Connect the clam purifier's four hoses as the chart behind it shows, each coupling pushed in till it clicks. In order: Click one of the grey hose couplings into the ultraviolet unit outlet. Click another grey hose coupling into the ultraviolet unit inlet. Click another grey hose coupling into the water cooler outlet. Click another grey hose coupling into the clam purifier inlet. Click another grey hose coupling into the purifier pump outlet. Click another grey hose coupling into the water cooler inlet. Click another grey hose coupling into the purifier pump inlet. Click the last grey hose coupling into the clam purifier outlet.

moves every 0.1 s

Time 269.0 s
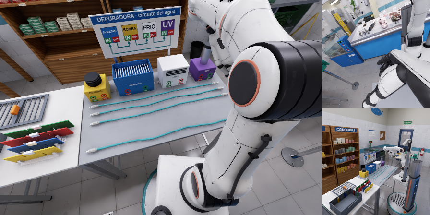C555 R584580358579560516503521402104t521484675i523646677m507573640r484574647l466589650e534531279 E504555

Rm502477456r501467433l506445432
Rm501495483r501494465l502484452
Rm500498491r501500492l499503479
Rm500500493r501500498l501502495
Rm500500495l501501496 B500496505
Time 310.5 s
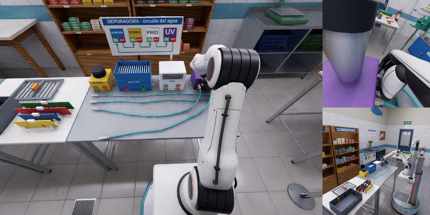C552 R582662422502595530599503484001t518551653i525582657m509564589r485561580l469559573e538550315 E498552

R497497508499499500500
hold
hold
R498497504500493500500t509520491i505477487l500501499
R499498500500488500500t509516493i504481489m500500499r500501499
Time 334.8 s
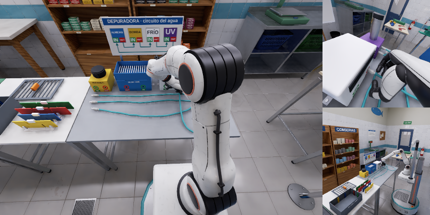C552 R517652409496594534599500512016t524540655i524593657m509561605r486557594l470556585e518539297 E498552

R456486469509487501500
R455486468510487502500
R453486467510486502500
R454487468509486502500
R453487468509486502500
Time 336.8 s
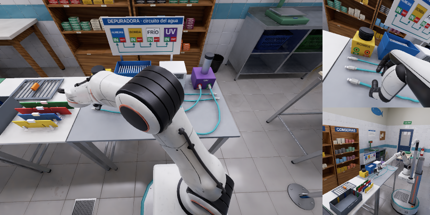C552 R403653377481598510528495596016t524540655i524593657m509561605r486557594l470556585e488546287 E498552

R470519503494491495500
R482518503497494498500
R492514502499497500500
R498509501
R500505500
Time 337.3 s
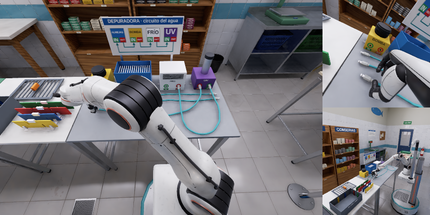C552 R394662377487599503519500598016t524540655i524593657m509561605r486557594l470556585e480555292 E498552

R501502500
hold
R502499500500500500500
hold
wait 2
R498501499
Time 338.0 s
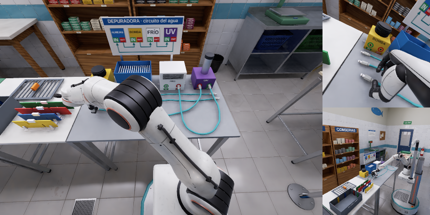C552 R394663378486599503518500598016t524540655i524593657m509561605r486557594l470556585e480555292 E498552

R495503498
R491507497
R488509497500499500500
R490509498
R495509499
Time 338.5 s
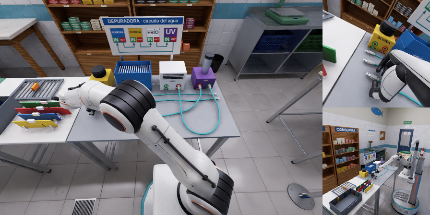C552 R389667377487599502518500598016t524540655i524593657m509561605r486557594l470556585e476559293 E498552

R498508499
R500508499
R500505499
R500502499
hold
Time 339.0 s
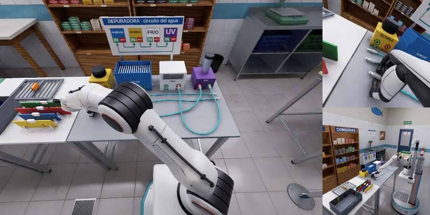C552 R388671377486599502518500598016t524540655i524593657m509561605r486557594l470556585e474561294 E498552

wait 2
Rt501505500i501495500
hold
Ri500495500
Rt500502500i500495500
Ri500495500
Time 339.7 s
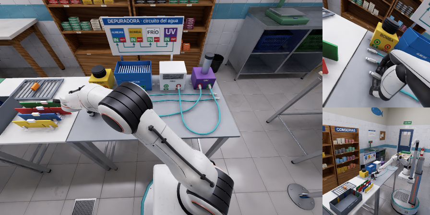C552 R388671377486599502518500598009t525544655i525588657m509561605r486557594l470556585e474561294 E498552

Rt500502500i501494500
Rt500503500i501494500
Rt500504500i500498500
Rt500503498i500497498m500501499r500500499l500500499
R501500500t501507496i501493495m500500496r500500496l500500496
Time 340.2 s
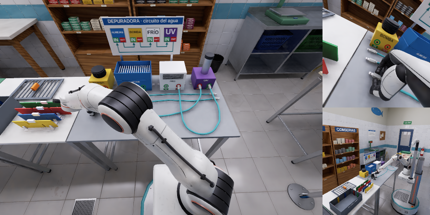C552 R388671377486599502518500598004t524547655i525583658m509561605r486557594l470556585e474561294 E498552

Rt501509495i502490494m500499495l501500496
Rm500500495r500500496l501501496
Rt501510497i502490496m500500495r500500496l501501496
Rm500500495r500500496
Rm500500496r500501496l501501497
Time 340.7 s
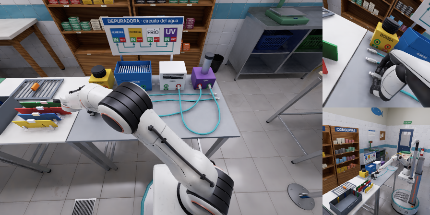C552 R388671377486599502518500598003t525548654i526582656m509561597r486557587l470557578e474561294 E498552

Rt501510496m500500496r500501496l500501497
R501499499m500500496r500501496l500501497
R501497499m500500496r500501496l500501497
R501495499
R502490499m500502498r499502498l500501498
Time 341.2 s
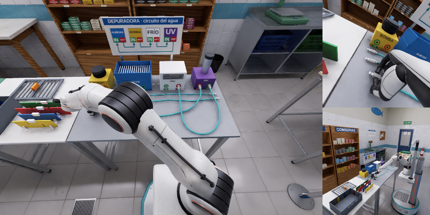C552 R388671377486599502518500598003t524548654i526582657m509562591r486559581l469558574e475561294 E498552

R503485499501501501500
R507480498502504503500
R513477497503507505500m500501499r500502498
R518474496504511507500
R523474495505514508500
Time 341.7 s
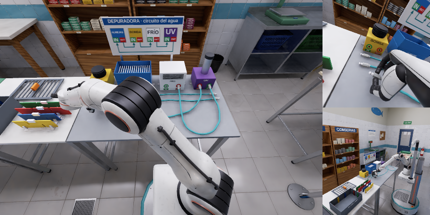C552 R392660376479597509528498596004t524548654i526582657m509564589r486561579l469559572e481553290 E498552

R527475494506516509500
R529475494506517510500
R529475494506517511500
R529476494506518511500
R530477495506518510500
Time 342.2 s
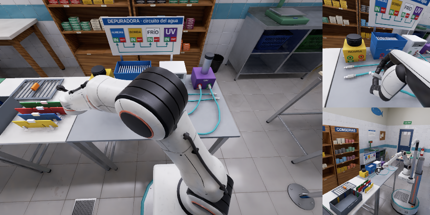C552 R407646374465589529557496582004t524548654i526582657m509564589r486561579l469559572e492542281 E498552

R530479496506518509500
R533484500504519508500
R537490505503520505500
R542498511501520502500
R547506516499521500500
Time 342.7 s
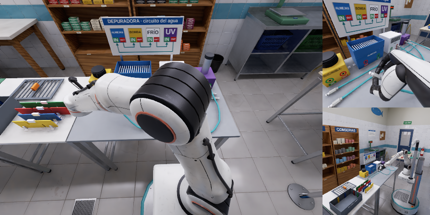C552 R426639377467582547582500557004t524548654i526582657m509564589r486561579l469559572e499538278 E498552

R549511520498522499500
R549513521498522498500
R547514522497520498500
R541516524496518498500
R532517524495515498500
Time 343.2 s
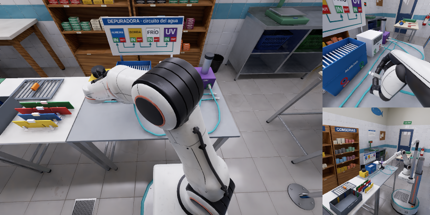C552 R452646389487585551597501522004t524548654i526582657m509564589r486561579l469559572e497542288 E498552

R523519525494511498500
R517520525494508499500
R513520525494506499500
R510519523494505499500
R508516520495504499500
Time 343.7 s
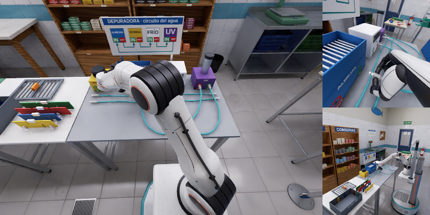C552 R461657401496590543600501508004t524548654i526582657m509564589r486561579l469559572e492552302 E498552

R507511515496503500500
R505506509498502500500
R503502504
R501500501500500500500
hold
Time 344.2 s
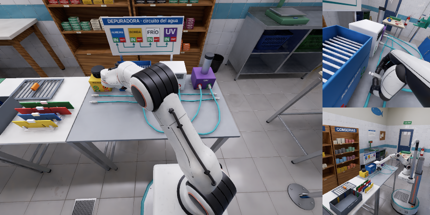C552 R463662407499593538600500503004t524548654i526582657m509564589r486561579l469559572e490557307 E498552

hold
hold
R501499501498501500500
R501499503494501500500
R501499506488502500500
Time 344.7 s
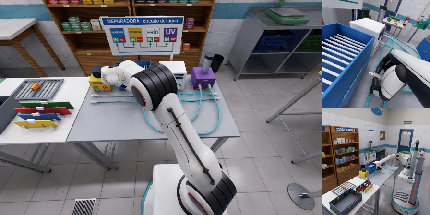C552 R463662407499594533600500502004t524548654i526582657m509564589r486561579l469559572e490558309 E498552

R501498509485503500500
R501499509485502500500
R501500509488502501500
R501500508493501501500
R501499507497500500500
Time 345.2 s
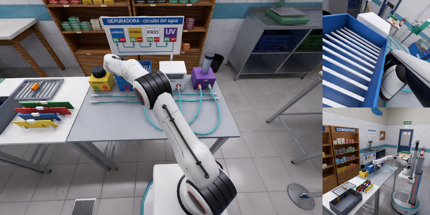C552 R463663411500600510600500498004t524548654i526582657m509564589r486561579l469559572e488571319 E498552

R501499504t502510496
R501499503
R501499501
hold
hold
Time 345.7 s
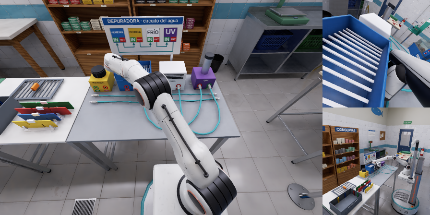C552 R463663413500600510600500498004t525548654i526582657m509564589r486561579l469559572e488573320 E498552

hold
hold
hold
R501498502500501500500t503516493i503484492m500500501r500499501
R500498504500502500500t504523488i504478486
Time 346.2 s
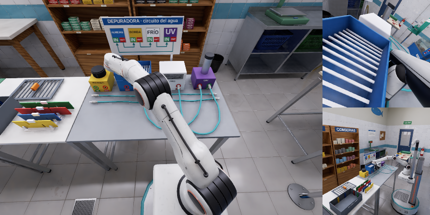C552 R463663413500600510600500497003t525548654i527582657m509564590r486561580l469559572e488573321 E498552

R500499505500498501500t504523488i504477486
R501498505501493501500t504524488i504476485m500500499r499501499
R501496504505494500500t504523489
R501497501509498500500i505476486
R500497499512500500500
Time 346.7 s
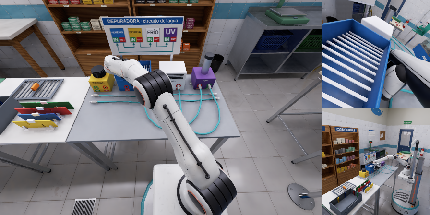C552 R463663415499598519600500503003t525549654i526582657m509564589r485561580l469559572e489569318 E498552

R500497499512500500500
R501496499512500500500
R501496500511500500500
R500495502505502499500
R500495505498505500500
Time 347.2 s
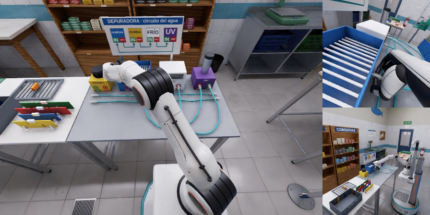C552 R463663416500594533600499502003t524549654i526582657m509564589r485561580l469559572e489564314 E498552

R501495508496506500500
R501495509498507500500
R500495510500507500500t505523488
R501496511501507500500
R501496510500506501500
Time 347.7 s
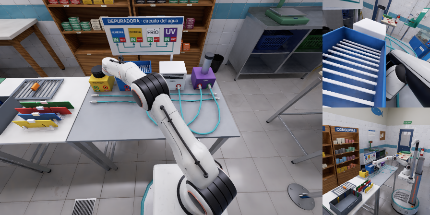C552 R463662418505596529599499487002t520550653i526582657m509564589r485561580l469559572e486573320 E498552

R501497508500506501500
R502496508500505500500
R502497509500504500500
hold
hold
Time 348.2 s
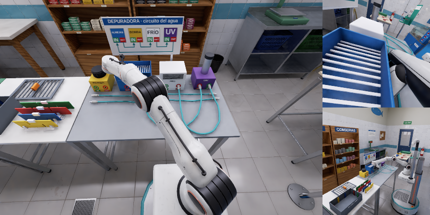C552 R463662419507596529598500479001t517551653i526582657m509564589r485561580l469559572e485578323 E498552

hold
R503497504500493500500t509518492i504478488l500501499
R503497500500487500500t509514494i504482490m500500499r500501499
R503498497499485500500t508509496i502486493r500501498
R502498495499486500500t505507498i499490495r500501499
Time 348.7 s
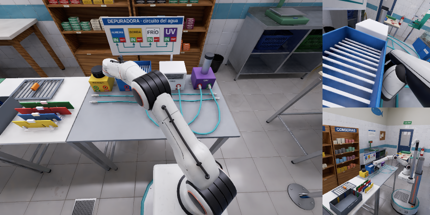C552 R463662418502595530600499497003t522549654i527582657m509564588r486562578l468560571e487570318 E498552

R501498496499491500500t503506498i498492496
R501498496t502506498i500493497
Rt501505498i501494497m500500501
Ri501495497l501499501
R501499499500500500500t501504498r500499501
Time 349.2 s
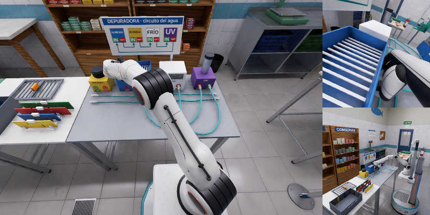C552 R463662417500596529600499502004t523548655i525582657m509564589r486562579l468560572e489566315 E498552

hold
Ri501495498
Rm500500501
R501499499
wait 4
Rt500502499i500498499
Rt500499500i500501500
hold
Rt500498500i500502500
Rt500498500i500502500
Rt500496500i499503500
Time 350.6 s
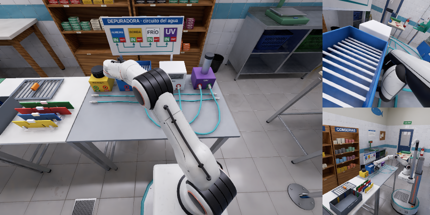C552 R463662418500596529600499502009t522545655i525585657m509564590r486561580l469559572e489566316 E498552

Rt501493500i499509499m500498506r500497504l500499502
Rt501495500m500499508r500497509l501497508
Rt501498500m500500508r500499507l501498505
Ri500501500m500500508r500499504l501498508
Rt501501500m500499507r500500503l501499506
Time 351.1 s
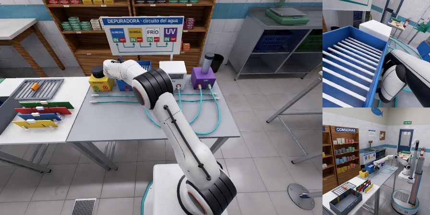C552 R463662418500596529600499503017t524540655i524593657m509563601r486558588l469556581e489566316 E498552

Rm500499506
Rr500500503
Rr500500503
Rr500500503
hold
Rr500499502
